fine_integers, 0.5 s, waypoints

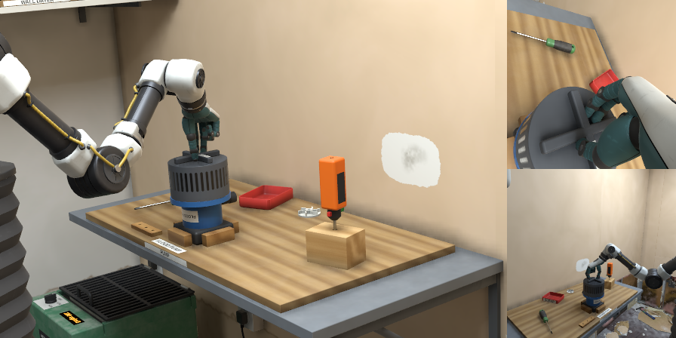R 571 -293 223, 0 0 -100, 96 27 0, 27, tips 16 27 124, 23 69 125, 7 68 125, -10 40 61, -21 39 55. Base. Camera -1123 -1270 640, 87 43 -23, 43 -90 -7
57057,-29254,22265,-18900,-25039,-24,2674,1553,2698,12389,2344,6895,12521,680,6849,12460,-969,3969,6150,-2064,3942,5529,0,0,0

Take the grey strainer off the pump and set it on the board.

57102,-29159,23857,-18897,-25050,-25,1150,1950,6395,10699,2146,4809,11834,582,4959,11681,-960,4071,5695,-2066,3994,5205,0,24,2
